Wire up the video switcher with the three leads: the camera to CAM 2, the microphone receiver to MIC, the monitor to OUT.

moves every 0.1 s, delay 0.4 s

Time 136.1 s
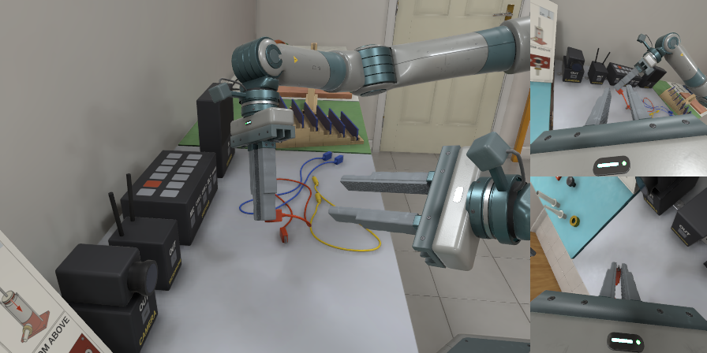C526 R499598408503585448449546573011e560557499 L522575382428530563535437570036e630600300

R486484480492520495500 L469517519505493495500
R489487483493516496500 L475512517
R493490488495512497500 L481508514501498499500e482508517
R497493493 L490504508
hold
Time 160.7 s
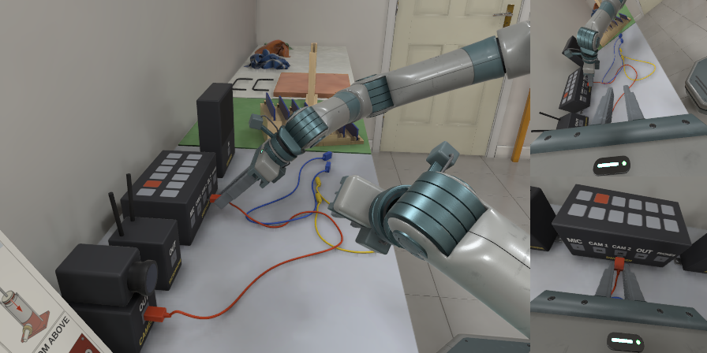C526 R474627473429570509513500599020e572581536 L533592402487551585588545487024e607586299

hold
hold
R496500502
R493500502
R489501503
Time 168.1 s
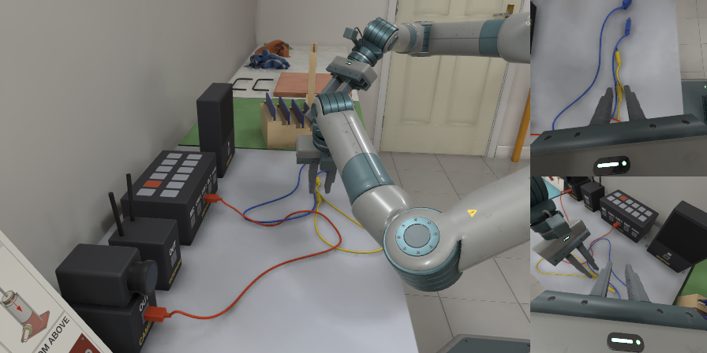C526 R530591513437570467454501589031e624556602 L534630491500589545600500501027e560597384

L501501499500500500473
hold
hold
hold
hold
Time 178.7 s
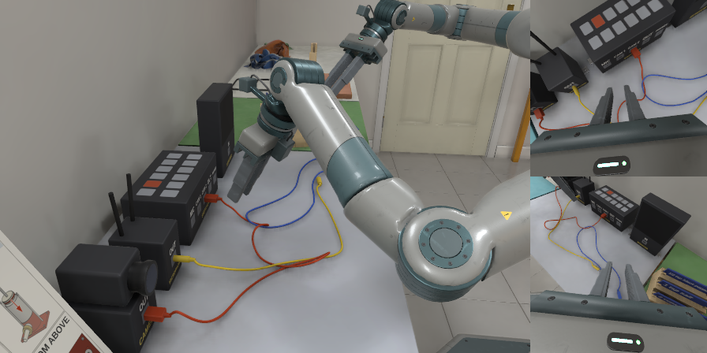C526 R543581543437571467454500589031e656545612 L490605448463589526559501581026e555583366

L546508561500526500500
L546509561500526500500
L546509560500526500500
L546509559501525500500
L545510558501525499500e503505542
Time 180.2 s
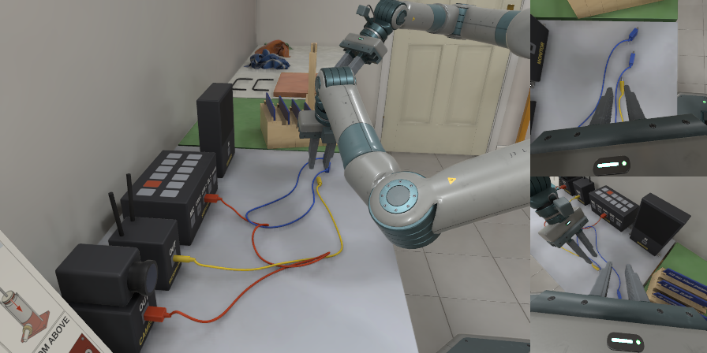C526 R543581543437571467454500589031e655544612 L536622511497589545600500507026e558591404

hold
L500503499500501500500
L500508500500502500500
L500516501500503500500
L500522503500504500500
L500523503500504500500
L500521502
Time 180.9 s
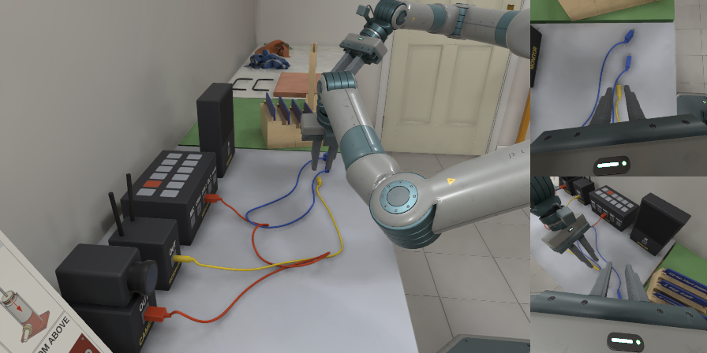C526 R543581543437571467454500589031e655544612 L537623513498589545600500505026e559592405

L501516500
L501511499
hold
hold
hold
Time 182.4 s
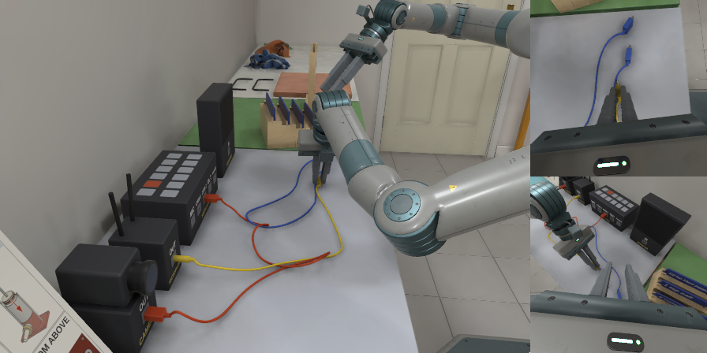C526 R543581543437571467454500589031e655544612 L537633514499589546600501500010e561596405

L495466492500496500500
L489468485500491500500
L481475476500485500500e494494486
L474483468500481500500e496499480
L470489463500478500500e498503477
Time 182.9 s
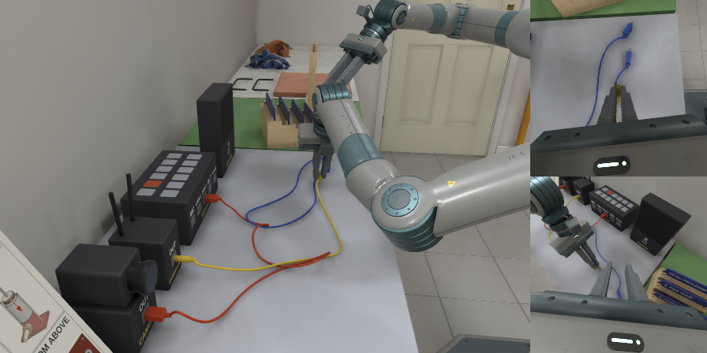C526 R543581543437571467454500589031e656544612 L536627514499589545600500501010e559592405

L468492461500476500500
L468493460500475500500
L468493459500475500500
L468493459500475500500
L467494458500475501500
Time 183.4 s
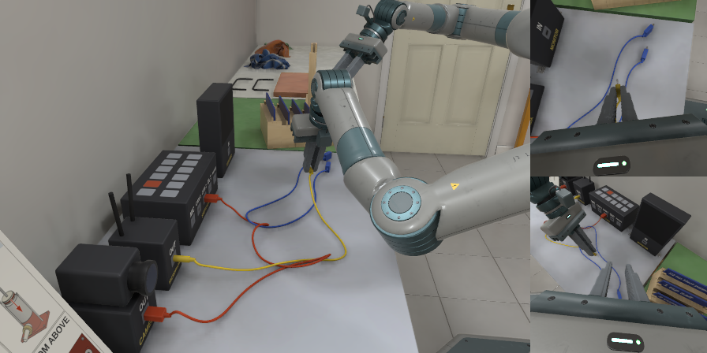C526 R543581543437571467454500589031e655544612 L526620502488589544597500526010e557591397

L467494459500475501500
L468493458500475500500
L469493459500475500500
L468493458500475500500
L468493458500475500500e500499490
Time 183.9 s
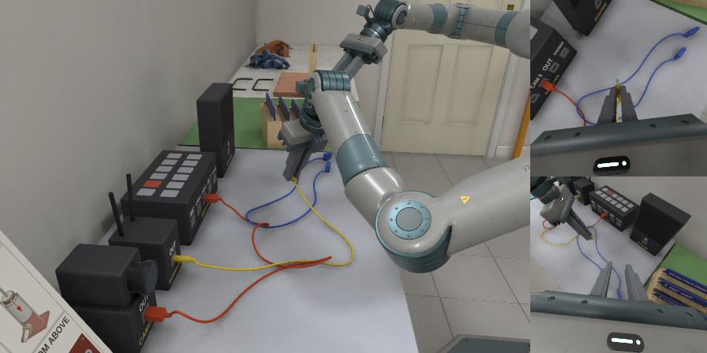C526 R543581543437571467454500589031e656544612 L513618486474589537582500558010e557592387

L469494457499475500500e499497490
L469494458499475501500e495489486
L469494458499474501500e493484485
L469493458500474501500e492481484
L470494458500475500500e491478484
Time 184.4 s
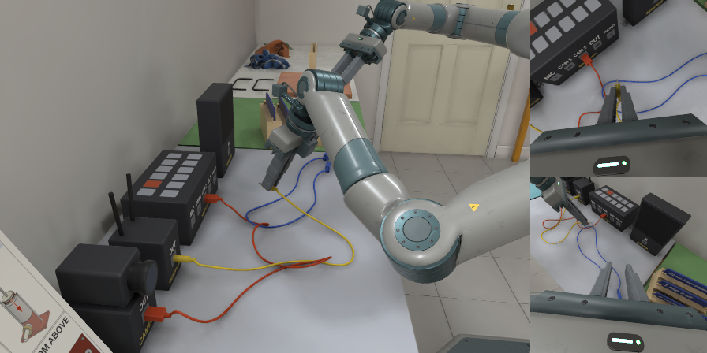C526 R543581543437571467454500589031e656544612 L500615470463589526557499582010e556591381

L470498461500478500500e493481487
L471504467500481500500
L472514477500486500500
L474522487500491501500
L476525494
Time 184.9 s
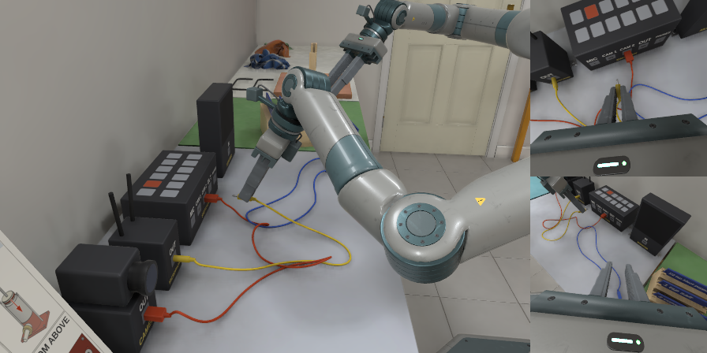C526 R543582543437571467454500589031e656544612 L488614453456589512526500597010e553584375

L478522499
L483515500
L488508501
L493502500
L497500499500500500500
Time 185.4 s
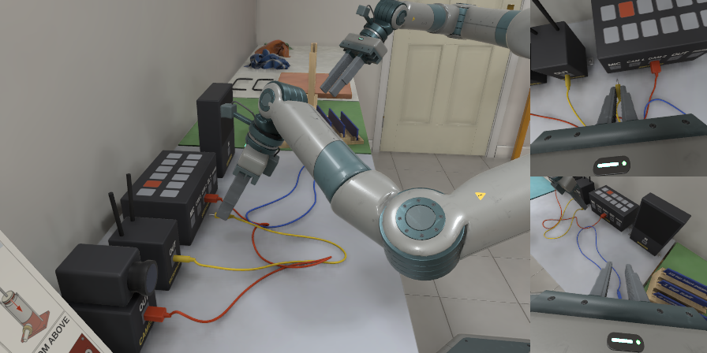C526 R543582543437571467454500589031e656544612 L477621448455589506513500599010e553584376

hold
hold
hold
L499499500
L497499500
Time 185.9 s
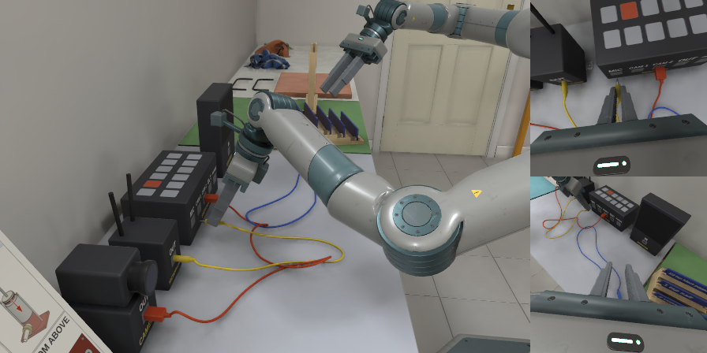C526 R543581543437571467454500589031e656544612 L473624448455589506513500599010e553583378

L494498500
L493498501
L492498501
L492499501
L494499500
L496499499
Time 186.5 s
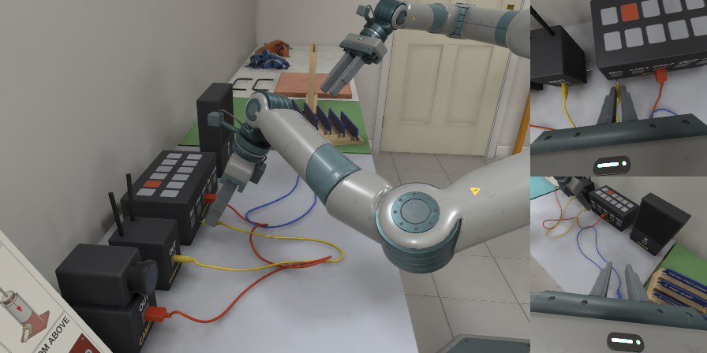C526 R543581543437571467454500589031e656544612 L472624449455589506513500599010e552583379

L497498499
hold
hold
hold
L498499499
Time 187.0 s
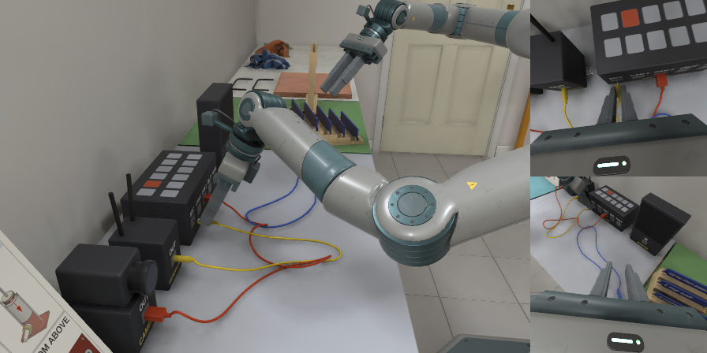C526 R543581543437571467454500589031e656544612 L469624449455589506513500599010e552581380

L496499500
L493499500
L490499500
L488500501
L485501501
L484502501
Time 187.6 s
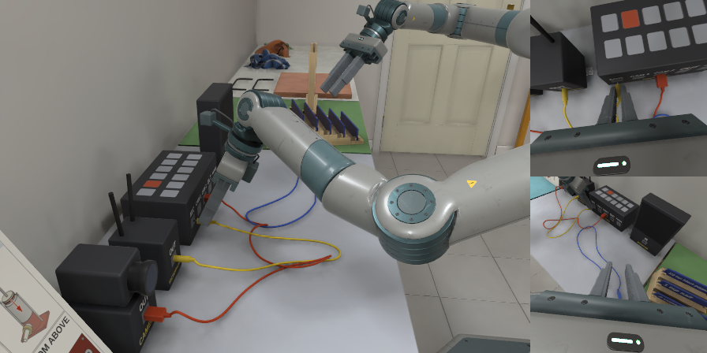C526 R543581543437571467454500589031e656544612 L468624449456589506513500599010e552581381

L485502501501500502500
hold
hold
hold
hold
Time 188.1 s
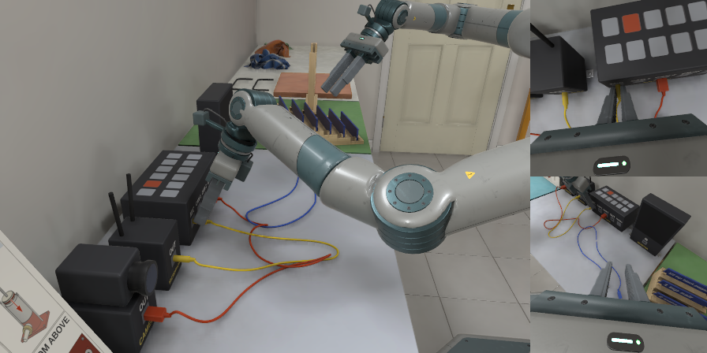C526 R544581542437570467454500589031e655544612 L467624449458591505513501599010e551579384

hold
L488502501
L490501500
L495500500
L499499499
L502499499
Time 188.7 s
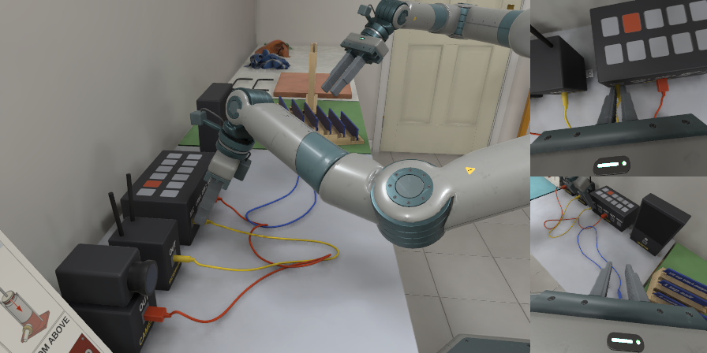C526 R544581543437570467454500589031e655544612 L466624449459591505513500599010e550578385

L503498499
L503498499
R502498499
hold
hold
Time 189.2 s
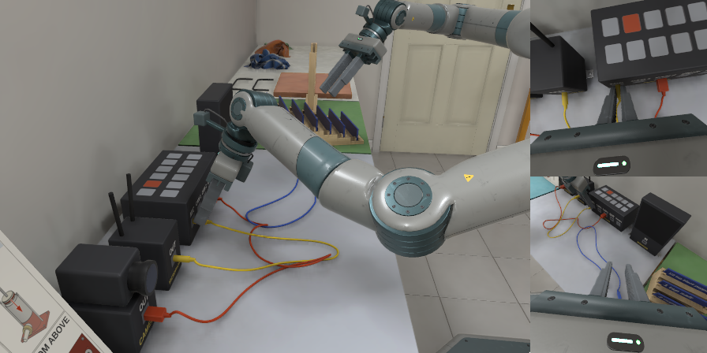C526 R542582543437571467454500589031e655544612 L466624449456590506513500599010e551580382

hold
L501498500
hold
L500498500500500500511
hold
hold
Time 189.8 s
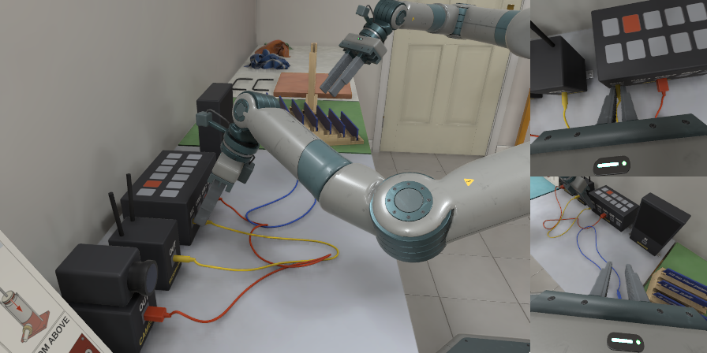C526 R543582543437571467454500589031e656544612 L467624449455589506513500599010e551580381

hold
hold
L502497499
L503494498
L507487498
L510480497
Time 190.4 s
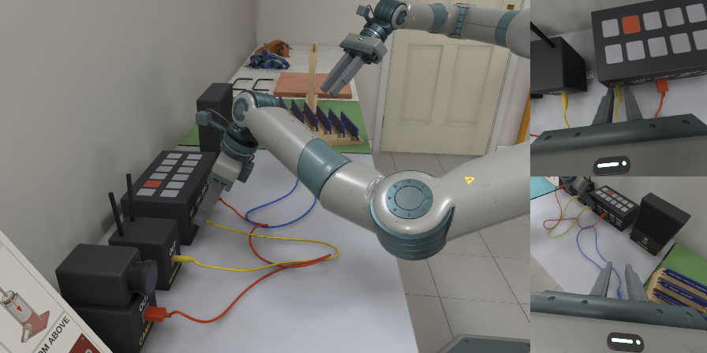C526 R543582543437571467454500589031e656544612 L466624450455589506513500599021e551580382

L514474497
L515471497
L514474497
L511480498
L507488498
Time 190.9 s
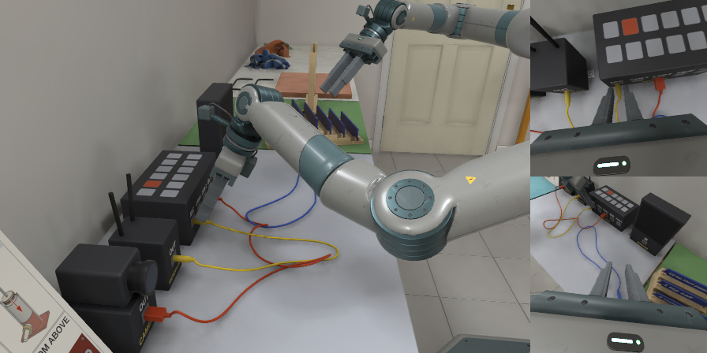C526 R543581543437571467454500589031e656544612 L469619449455589506513500599021e551579380

hold
hold
hold
hold
B500497500
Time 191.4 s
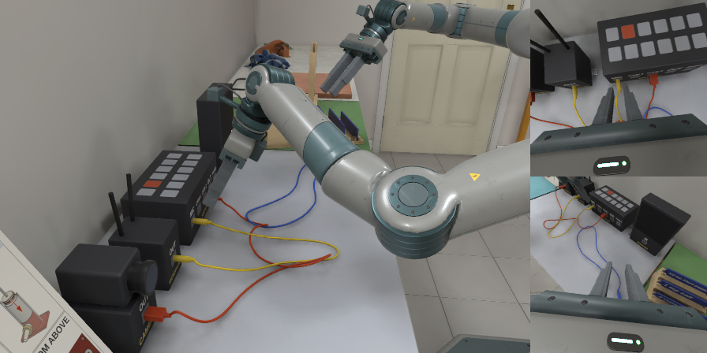C526 R543581543437571467454500589031e656544612 L473612449455589506513500599021e550577378

B499487500
B497473500
B496460500
B495450499
B494443499
B493440499
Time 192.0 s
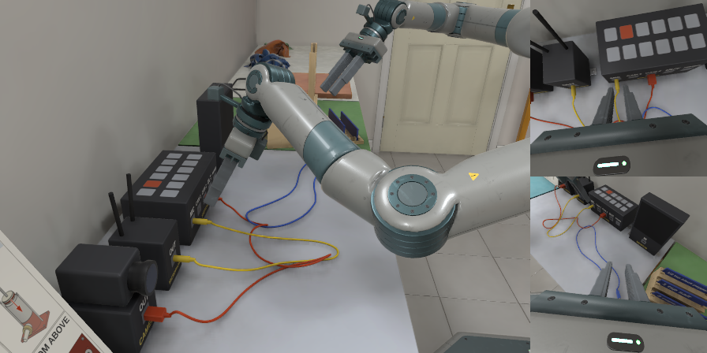C526 R544581547437571468454499589031e657544617 L473612452455589507513499599021e551577383

B494442499
B495446499
B495454499
B496464500
B498477500
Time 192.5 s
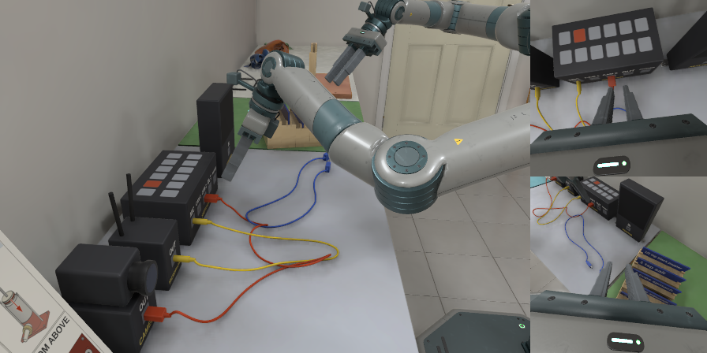C526 R552582578437571467454500589031e665544646 L481611484455589506513500599021e558577413

B499490500
hold
hold
hold
hold
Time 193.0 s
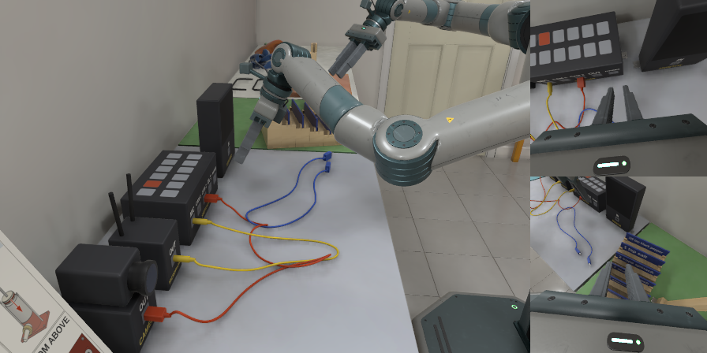C526 R556582595437570467454500589031e668544662 L485611501455589506513500599021e562577429

hold
hold
hold
hold
R500504494501499499495 L501499499
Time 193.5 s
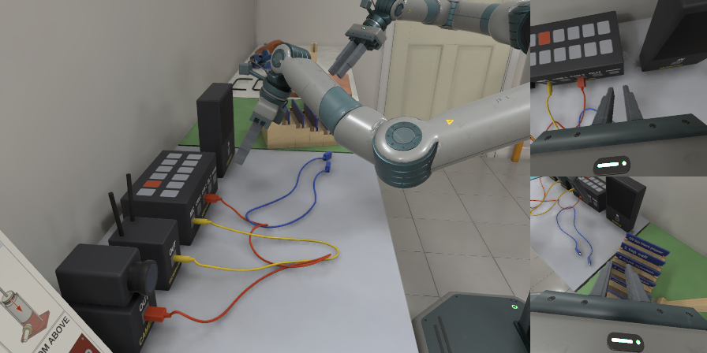C526 R555582594437571468454500589031e669544662 L485611500455589506514500599021e562577429

R499510488503497497500
R498521476505494494500
R496530465507491491500
R495538455509488489500
R494542451510486488500
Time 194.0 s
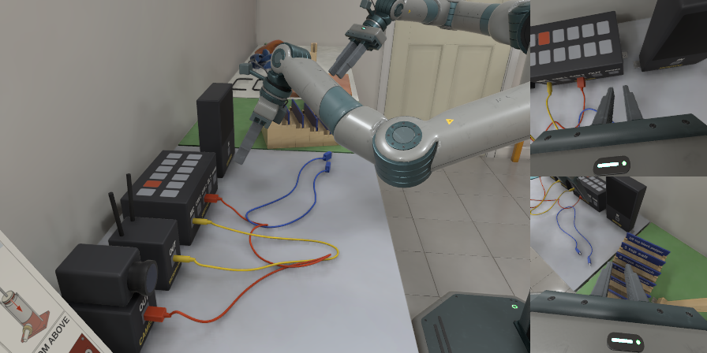C526 R555583593438572467453500588026e667544662 L485611500455589506513500599021e562577429

R494545449511486487500
R494545449511486487500e428518471
R495545450510486487500e431518467
R495544454509487488500e438517466
R497543461508489490500e449516469
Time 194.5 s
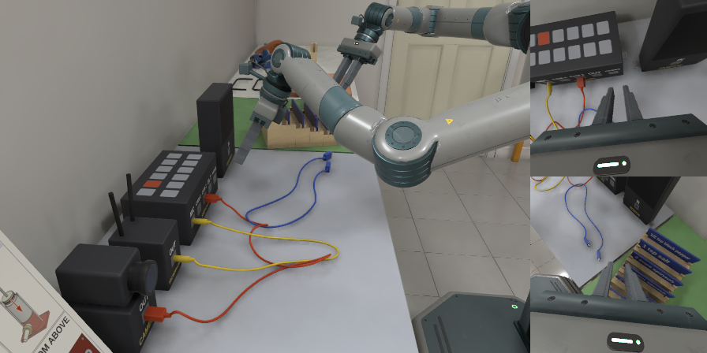C526 R553598577455583468440498580026e645551657 L485612500455589506513500599021e562577429

R498541469507492492500
R499533479505494495500
R499524486503496497500
R500513492
hold
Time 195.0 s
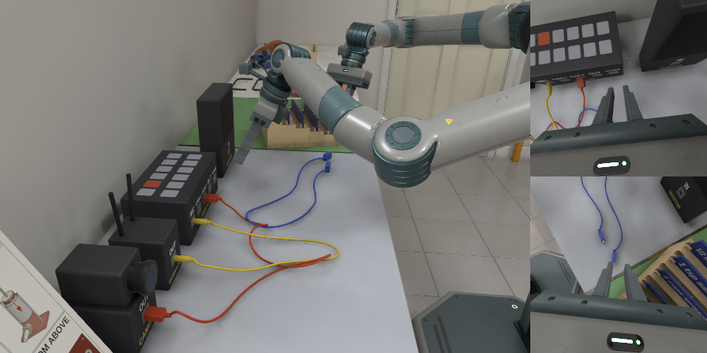C526 R551616559474593473427499568026e622558644 L485612500455589506513500599021e562577429

hold
hold
hold
hold
hold
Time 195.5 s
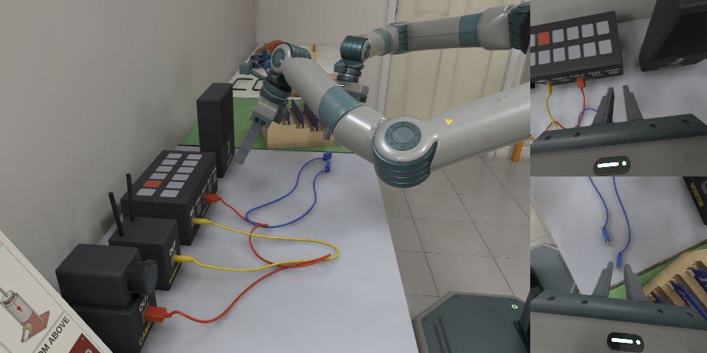C526 R550622556477594474424500565026e617561641 L485611500455589506513500599021e562577429

R501499500
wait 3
R501503499
R500508499
R500516498
R500522498
R500524498
R500522498
R500516499
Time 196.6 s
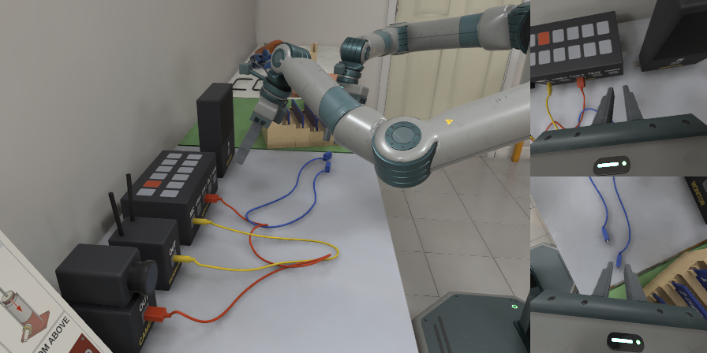C526 R550624556477594474424500565026e618562641 L485611500455589506513500599021e562577429

R501511499
hold
hold
hold
R501499499501500500474
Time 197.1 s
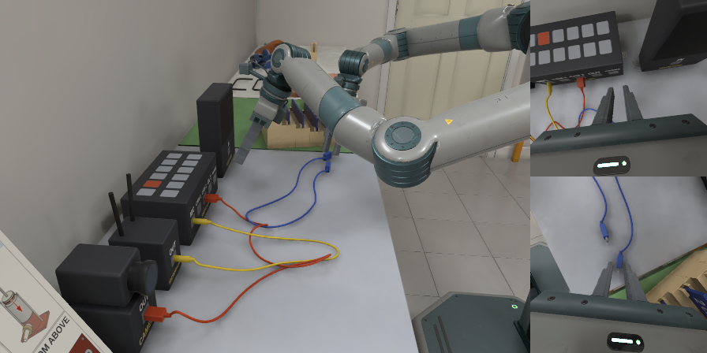C526 R550633556477594474424500566026e618566640 L485611500455589506513500599021e562577429

hold
hold
hold
hold
hold
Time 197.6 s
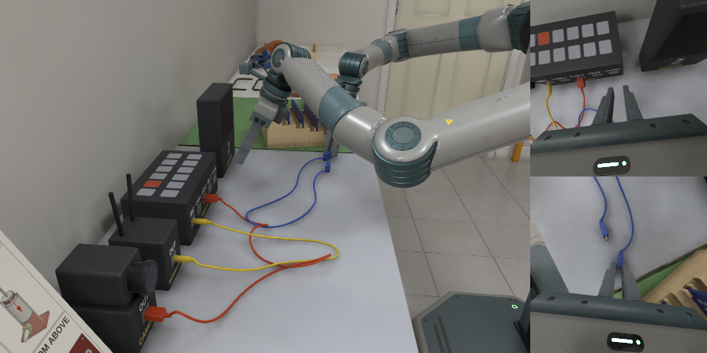C526 R550634556477594475424500566011e618567640 L485611500455589506513500599021e562577429

R501495499
R500490499
R500479499
R498469498500499501500 L501498499500500500515
R494462494499496503500 L502496499501501499500
R488462490499493506500 L503493499503503499500
R481465484499488510500 L505487499505507497500
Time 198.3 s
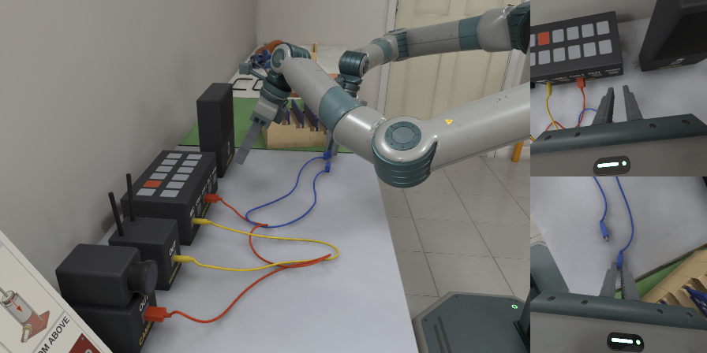C526 R550631556477594475424499565011e618565640 L485611500455589506513500599021e562577429

R475469479500485514500 L507480499508511495500
R471472476500482516500e487492492 L509474499510514493500
R469474475500481517500 L510469499512516492500
R468474475499481517500 L512467500514518492500
R468474475499481517500 L512466499514518491500
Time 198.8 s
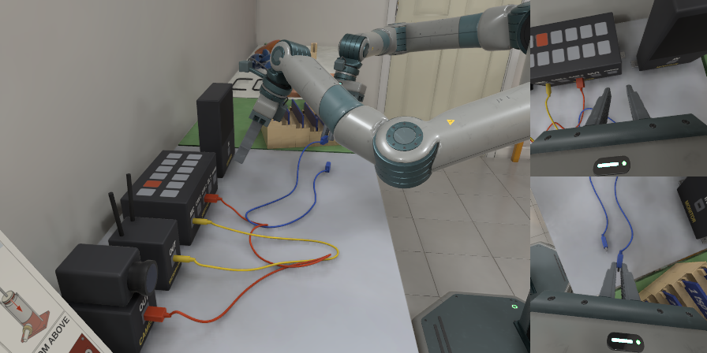C526 R544617552472591471418493557011e615561639 L486608500458590513519495598036e562576427

R469474475499481518500 L513465500514518491500
R469474475499481518500 L513465499514518491500
R470474475499481518500 L514464499514518491500
R470474475499481517500 L514463499514519491500
R470474475499481517500 L514463499514519491500
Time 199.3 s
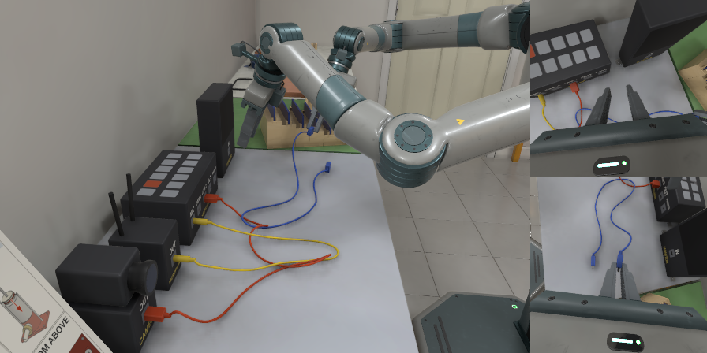C526 R531607542461583461410473534011e610558636 L490596500475590536540475588036e561571420

R470474475499481517500 L514464498514518492500
R470474475499481517500 L514463498514518492500
R471474475499481518500 L515464498514518492500
R471474474499481518500 L515469501513517492500
R472474475499481517500 L514477504511514493500
